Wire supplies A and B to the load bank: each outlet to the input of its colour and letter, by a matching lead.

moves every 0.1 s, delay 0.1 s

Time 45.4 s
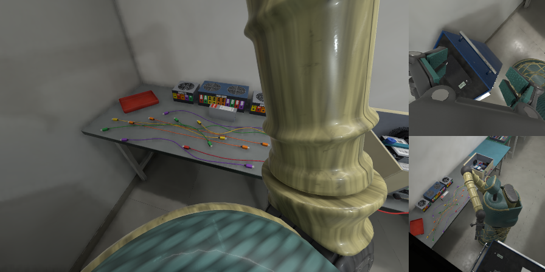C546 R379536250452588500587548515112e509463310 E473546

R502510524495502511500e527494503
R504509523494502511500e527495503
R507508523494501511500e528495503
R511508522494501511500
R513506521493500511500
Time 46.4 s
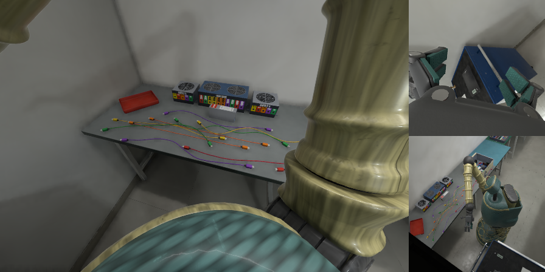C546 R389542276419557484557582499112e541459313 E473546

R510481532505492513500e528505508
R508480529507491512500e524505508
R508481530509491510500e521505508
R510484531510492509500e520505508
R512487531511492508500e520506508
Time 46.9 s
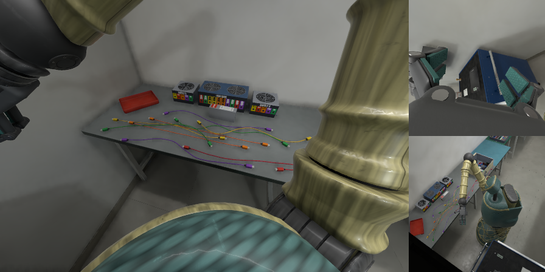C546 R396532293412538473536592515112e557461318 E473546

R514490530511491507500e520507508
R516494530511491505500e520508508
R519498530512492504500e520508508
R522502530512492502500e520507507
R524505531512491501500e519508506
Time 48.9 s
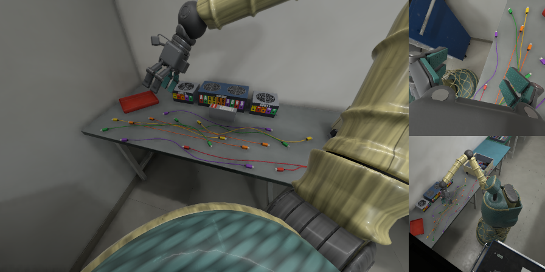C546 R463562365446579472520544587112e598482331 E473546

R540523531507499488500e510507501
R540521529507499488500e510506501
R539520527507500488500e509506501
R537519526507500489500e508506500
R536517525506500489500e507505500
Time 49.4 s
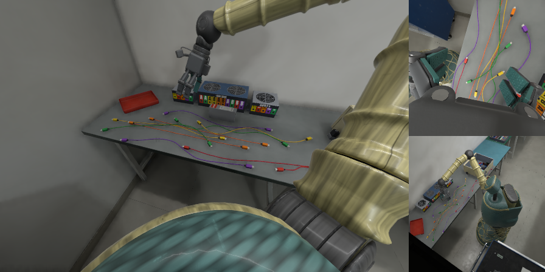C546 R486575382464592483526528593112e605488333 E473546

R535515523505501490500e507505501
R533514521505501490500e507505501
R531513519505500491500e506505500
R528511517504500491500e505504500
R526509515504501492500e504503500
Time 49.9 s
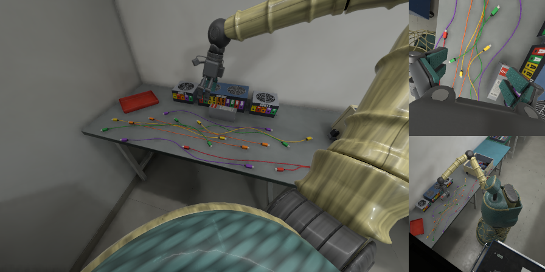C546 R506584395481598492530514594112e610492333 E473546

R524508514504501493500e504503500
R521507512503501493500e504503501
R518506510503501494500e502503501
R516505509502500495500e502502500
R513504506502500496500e502502500
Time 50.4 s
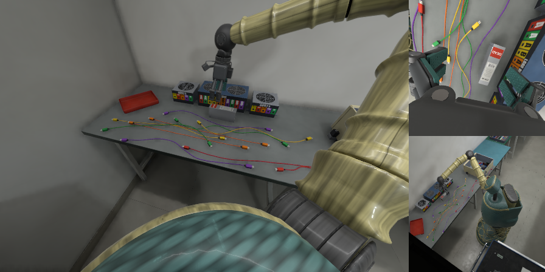C546 R519588402494600498533504594112e613495333 E473546

R510503505502501497500e502501500
R508503504501501497500e501501500
R505501503
hold
hold
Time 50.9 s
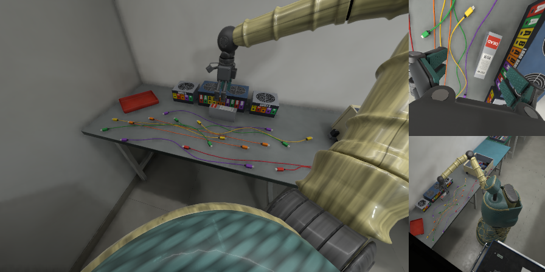C546 R525590405500600500534501594112e615496334 E473546

R500500499
hold
hold
R501505502501500500460
R502512506501500500460
R505521510500500500460
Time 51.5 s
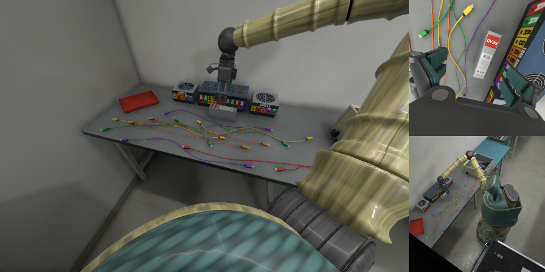C546 R526592406500600500534500594106e615496334 E473546

R507528513500500499466e498511513
R507532512
R504533509
R502533505
R501530502e498511511
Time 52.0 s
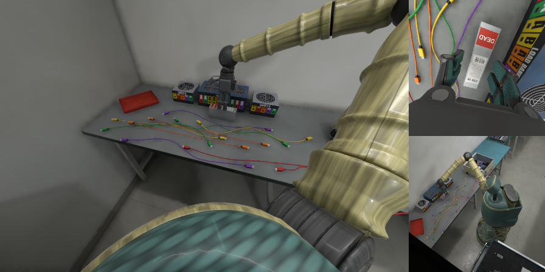C546 R529608412501600500534500594062e613501340 E473546

R500523500
R500515499
R499506499
hold
hold
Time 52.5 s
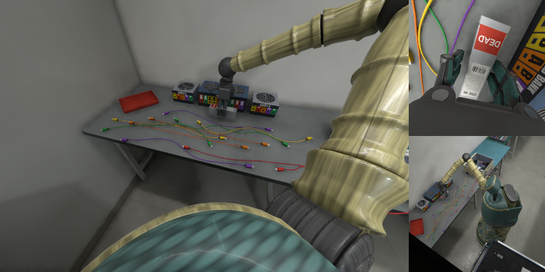C546 R529618412501600500534499594062e611504344 E473546

hold
R500499500500500500472
hold
hold
hold
hold
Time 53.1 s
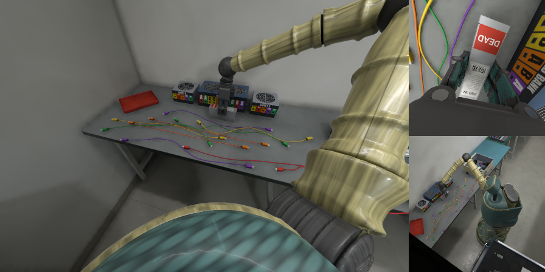C546 R529617412501600500534500594040e611504344 E473546

R499500499500500500492
hold
hold
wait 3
R499499497
R498499493
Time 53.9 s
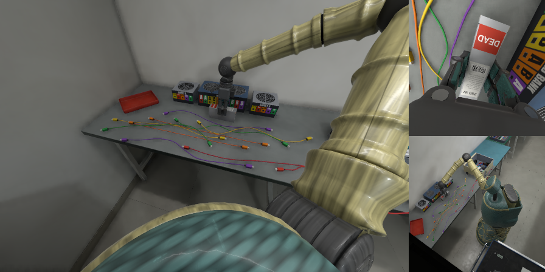C546 R529617412501600501534499594040e611504344 E473546

R496499488
R495499485
R495499484
R495499485
R495499486
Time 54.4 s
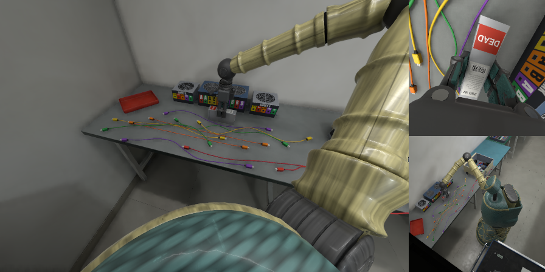C546 R527617406501600501534499594040e612502342 E473546

R496500489
R497500492e503502500
Re504503500
hold
R499500498
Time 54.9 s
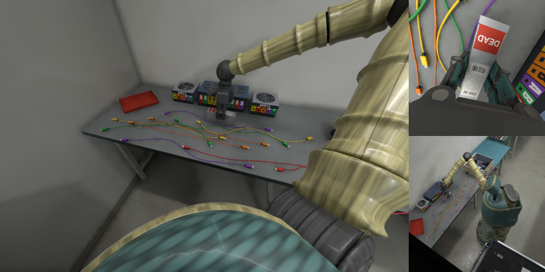C546 R526617402501600501534499594040e612502341 E473546

hold
hold
R500499500500500500500
hold
hold
R499499499
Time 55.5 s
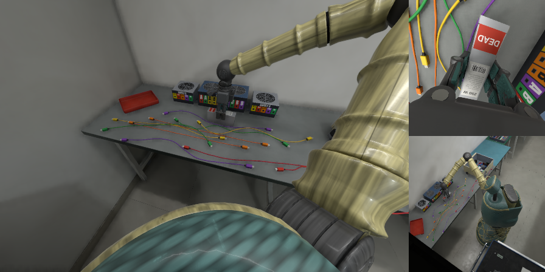C546 R526617402501600500534500594040e612502341 E473546

R499499499500500500514
hold
hold
hold
hold
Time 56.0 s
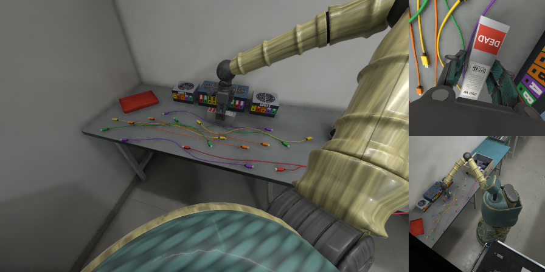C546 R526617402500600500535500594054e612502341 E473546

R500500500
R500498500
R499493499
R494487500
R482482505
R470480510
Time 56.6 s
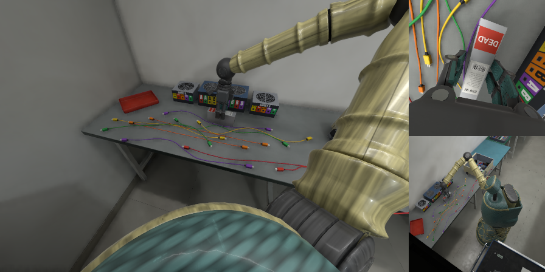C546 R525614402500600500534499594054e612500341 E473546

R458480514500498500500e466491515
R452483516500494500500e462496519
R452489515500486500500e463501521
R454495513500478501500
R457502512500473501500
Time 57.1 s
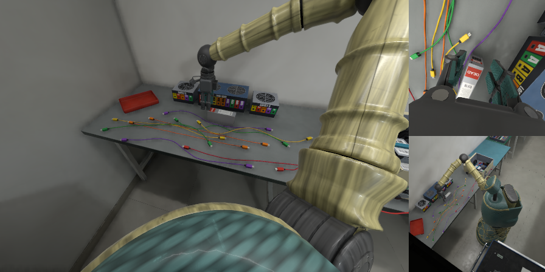C546 R503605410501600500524500597054e594497349 E473546

R458508512500471501500
R454512515501471501500
R450513517501474501500e461519525
R448514517500479501500e457521524
R449515517500485501500e455519521
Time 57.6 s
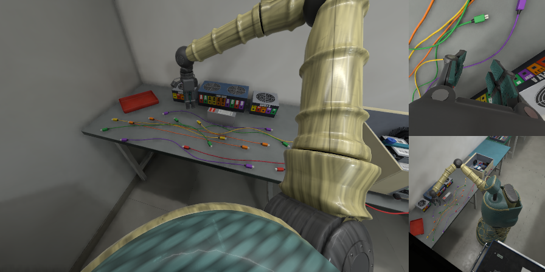C546 R478609418500600500473500596054e573504362 E473546

R451515516501491501500e454517517
R455513514501495501500e457515513
R462511511e464513509
R472508509e473510506
R483506506e483507504
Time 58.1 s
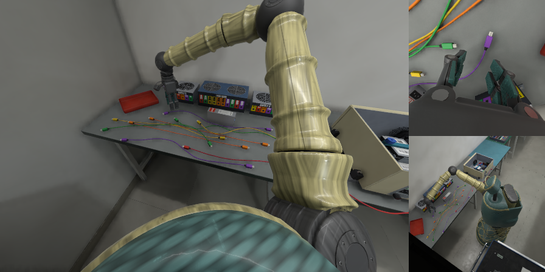C546 R452616426500600499457501591054e550513371 E473546

R490503504
hold
hold
hold
hold
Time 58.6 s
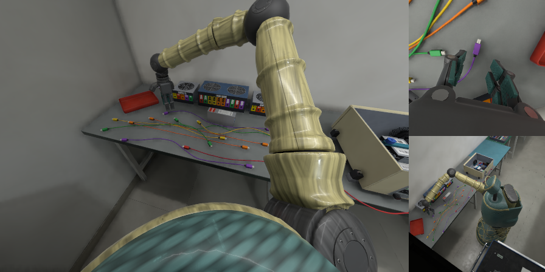C546 R447618428500600500458500591054e544515372 E473546

hold
R500504498500499500475
R500509496
R500515495500498499500
R500519495500498499500
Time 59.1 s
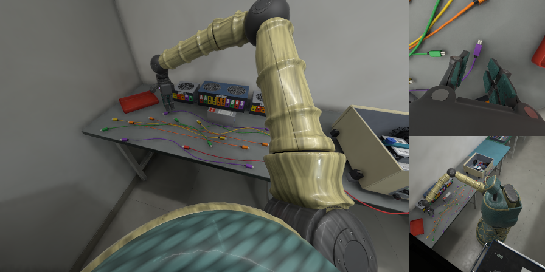C546 R447620427499600500457500590030e544516373 E473546

R500516497
R500510499
R500504500
hold
hold
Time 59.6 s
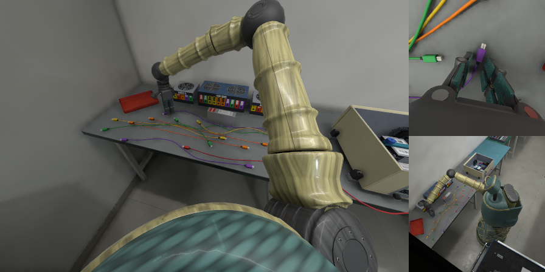C546 R447627426500600500455500589029e543518374 E473546

hold
hold
R500500499500500500471
hold
hold
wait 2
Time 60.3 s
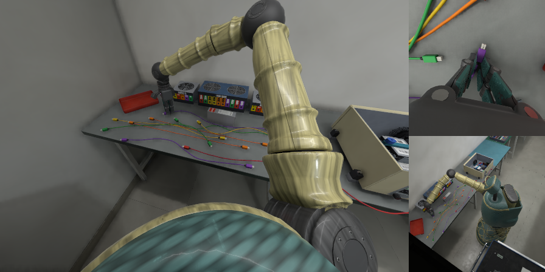C546 R447627426500600500455500589013e543518374 E473546

hold
R499496500
R500490500
R503479496e509492496
R509468491500501500500e517485492
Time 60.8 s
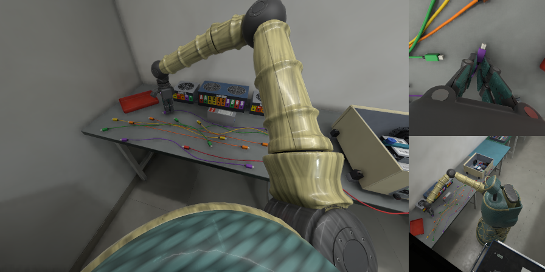C546 R447624426500600500455500589012e543517373 E473546

R520467482500507500500e525476487
R533477470500517500500e533470482
R541488463499525500500e537469478
R544496460499530499500e536471476
R545500460499531499500e534473475
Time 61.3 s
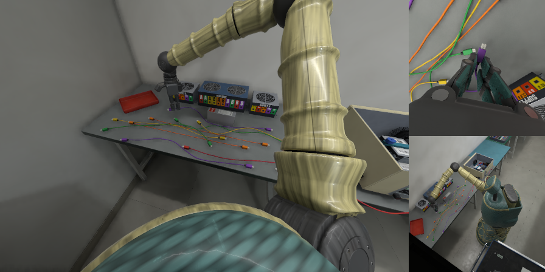C546 R463612412499600501483499598012e558503365 E473546

R545501460499531499500e532473473
R546500461499532499500e530474471
R548501463499532499500e530475469
R550501468499532499500e531477468
R553500473499532499500e532479467
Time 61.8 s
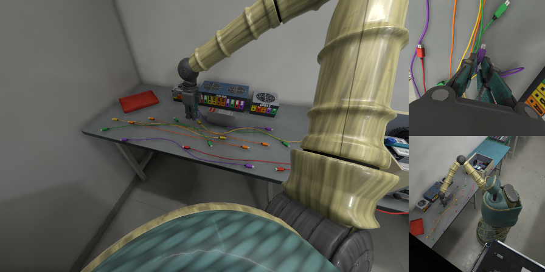C546 R488612391500600500541500591012e577489349 E473546

R555500477499531499500e532481466
R557500481499531499500e531483465
R557500483499531499500e529484463
R558500483500531499500e527484461
R549500486500527499500e520486466
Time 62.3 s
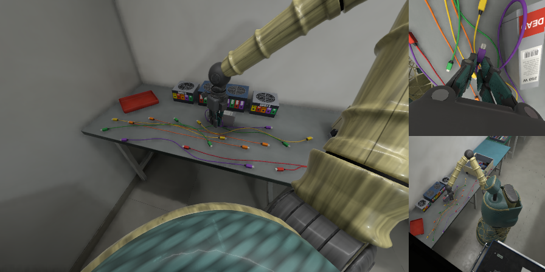C546 R518612379499600500585501553012e595479329 E473546

R533500491500518499500e510490477
R522501494499512498500
R519500495499511498500e487484484
R519500494500511499500e463471479
R520499495500511500500e447466476
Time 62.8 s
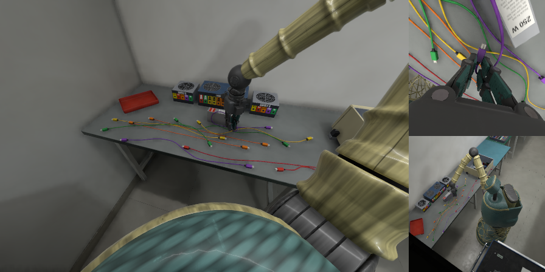C546 R535613374500600499597501524012e599473316 E473546

R525499500500514499500e451472479
R529499506500517499500e467483487
R528501513500517500500
R524501521500516500500
R519501531500514499500
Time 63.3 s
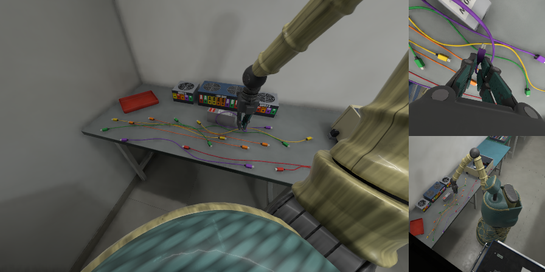C546 R549613377499600500600501496012e581461308 E473546

R515501541500513499500
R512501548500512499500
R509501548501511499500
R502502542501508500500e496514525
R495504533501504500500e497513523
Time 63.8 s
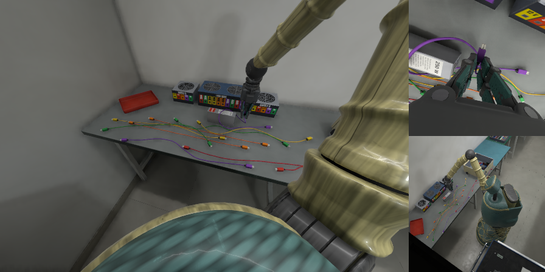C546 R556613402500600499596500472012e579468323 E473546

R494507525
R494510517
R496511510
R499509505
R500504502
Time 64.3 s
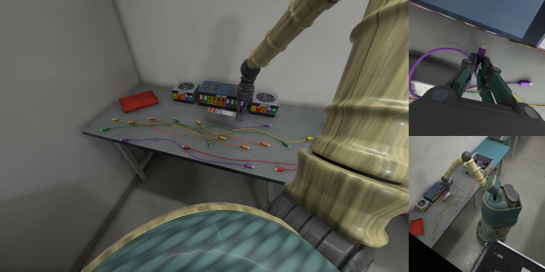C546 R554618411500600500596500471012e576473331 E473546

hold
R499500499
hold
hold
hold
hold
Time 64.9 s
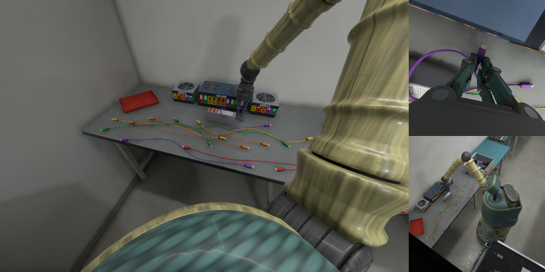C546 R554619411500600500596500471012e576474332 E473546

R501493498
R504486496
R510478486500503500500
R515474474500505500500
R521476461500507500500e511479458
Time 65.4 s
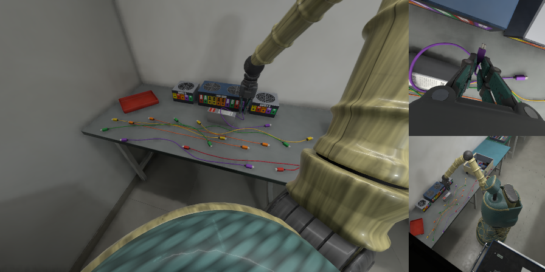C546 R558612407500600500595500468012e578470326 E473546

R525480454499510500500e510479454
R524484454499510500500e491477457
R522486458499509499500e459474464
R520485459499509499500e438475469
R522483455499510499500e431479469
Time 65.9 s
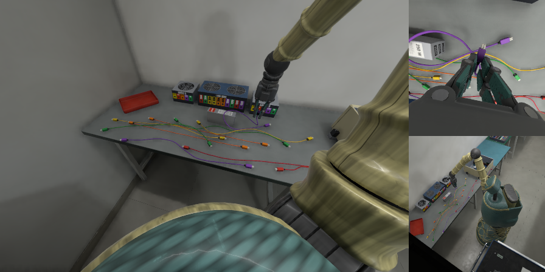C546 R570602384499600500588501453012e574458303 E473546

R526483452499511499500e432484469
R527483451499511499500e438489471
R525483450499511499500e444493474
R522484448499510499500e448496476
R510493454e451501485
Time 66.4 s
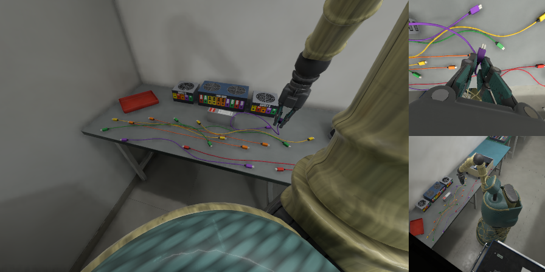C546 R583593357500600501577501436012e542450286 E473546

R483511474499496500500e451507504
R461525496499489500500e457511519
R453530514499485499500e475510524
R457527526500485500500e494508527
R466522539501486501500
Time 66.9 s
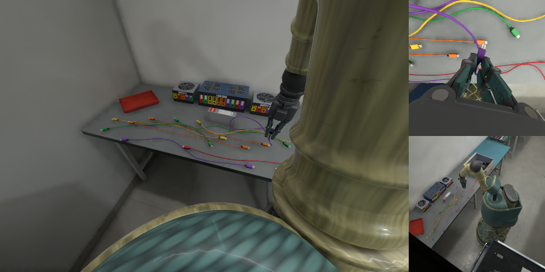C546 R569602351501600499585499448012e520453289 E473546

R473518549500488501500
R478514555500490501500
R483510557501491501500
R489508557501492501500
R494507556501494501500e505517537
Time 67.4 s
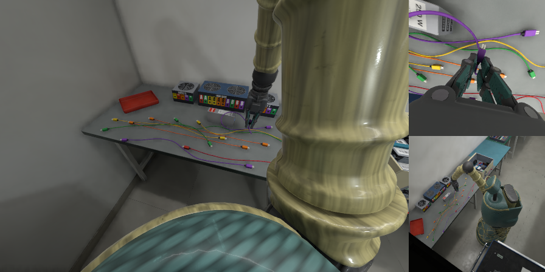C546 R557610379501600499594499466012e520460309 E473546

R501506552501496501500e505517534
R504504547e506516530
R501503541
R496505535
R493508528
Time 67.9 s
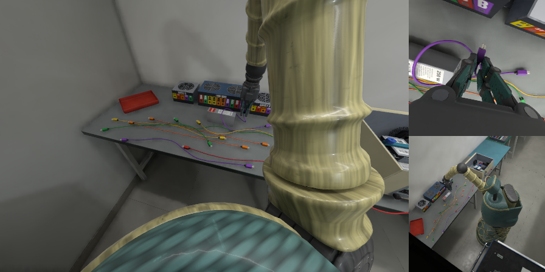C546 R557613404500600499596500471012e522469327 E473546

R493509520
R497510511501501500500
R499508506
R500504502500501500500
hold
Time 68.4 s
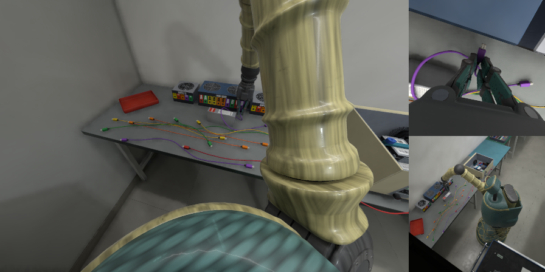C546 R555618412500600500595500470012e521475334 E473546

hold
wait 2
R500499502500499500500
R500499505
R501499507
R502499507
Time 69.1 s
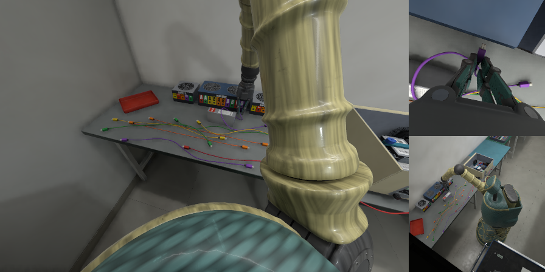C546 R555618413500600499595500470012e521475335 E473546

R502500507
R502500507
R502500507
R502499507
R501499505
